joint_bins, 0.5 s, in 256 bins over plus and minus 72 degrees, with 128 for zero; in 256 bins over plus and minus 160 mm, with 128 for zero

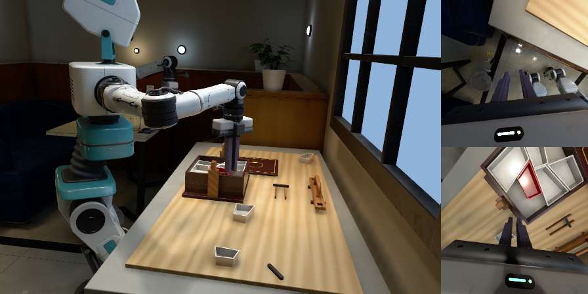R joints 93 84 -87 111 -87 96 110, 377 -429 135, 0 0 -100, 99 13 0, 12. L joints 84 62 -67 113 -86 107 49, 407 294 183, 1 0 -100, -5 -100 0, 28. Torso joints 353. Base. Camera -151 -1390 519, 43 86 -27, 90 -44 4

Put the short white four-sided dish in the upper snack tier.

116 139 123 108 123 113 159 13 128 128 128 128 128 128 128 56 128 128 128 128
